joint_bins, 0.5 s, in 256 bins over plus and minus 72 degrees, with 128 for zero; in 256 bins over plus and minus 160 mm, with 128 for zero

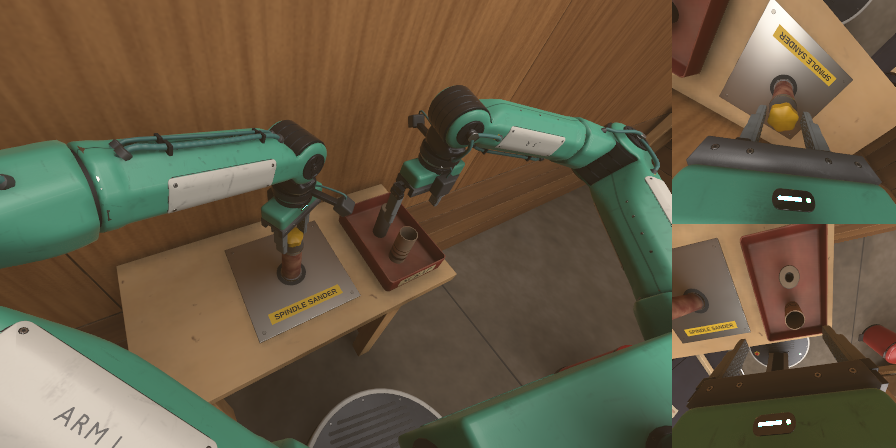R joints 98 24 -79 108 -79 101 -106, 493 -36 197, 1 0 -100, 20 -98 0, 110. L joints -49 137 53 117 113 -72 -81, 505 212 148, 0 0 -100, -63 78 0, 51. Torso joints 535. Base. Camera 161 296 638, 57 -28 -77, -29 -95 13

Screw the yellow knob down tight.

128 128 128 128 128 128 128 254 134 132 119 128 132 134 231 119 128 128 128 128
